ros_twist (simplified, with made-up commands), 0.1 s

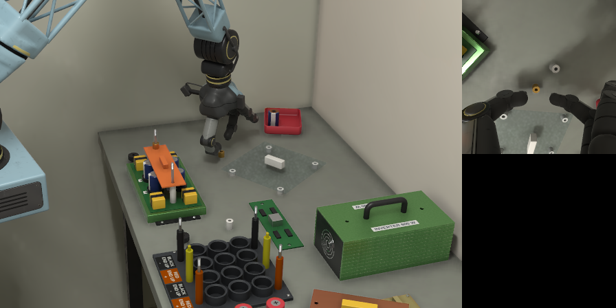R 705 142 36, 12 7 -99, 84 52 14, 37, tips 0 -32 158, 30 122 159, 0 29 160, -30 122 159. Base. Camera -179 -1329 922, 46 75 -47, 86 -52 2

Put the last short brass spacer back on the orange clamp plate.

twist: {linear: {x: 0.001, y: 0.001, z: -0.060}, angular: {x: 0.00, y: 0.00, z: 0.00}}
gripper: {position: 0.030}
thumb: {thumb_x: 0.000, thumb_y: 0.030, thumb_z: 0.000}
index: {index_x: 0.000, index_y: 0.000, index_z: 0.000}
middle: {middle_x: 0.000, middle_y: -0.030, middle_z: 0.000}
ring: {ring_x: 0.000, ring_y: 0.000, ring_z: 0.000}
cmd_vel: {linear: {x: 0.000, y: 0.000}, angular: {z: 0.00}}
